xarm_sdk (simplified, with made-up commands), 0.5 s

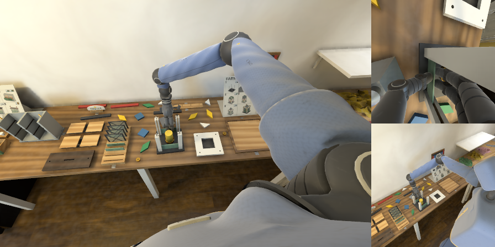R 765 -201 67, -36 10 -93, -89 27 38, 0, tips 0 -12 176, 15 10 178, -15 11 177. Base. Camera 129 -37 899, 58 -26 -77, -40 -91 0
arm.set_servo_cartesian([765.2, -200.8, 66.9, 157.9, -0.6, -106.5])
arm.set_gripper_position(2)
arm.move_thumb(0.0, -12.0, 176.3)
arm.move_index(15.2, 10.5, 178.1)
arm.move_middle(-15.2, 11.3, 177.3)
base.move(0.0, 0.0, 0.0)

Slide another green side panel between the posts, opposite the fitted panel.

arm.set_servo_cartesian([765.5, -201.1, 65.5, 157.9, -0.7, -106.6])
arm.set_gripper_position(60)
arm.move_thumb(0.0, -16.5, 176.5)
arm.move_index(15.2, 16.5, 178.7)
arm.move_middle(-15.2, 17.2, 177.8)
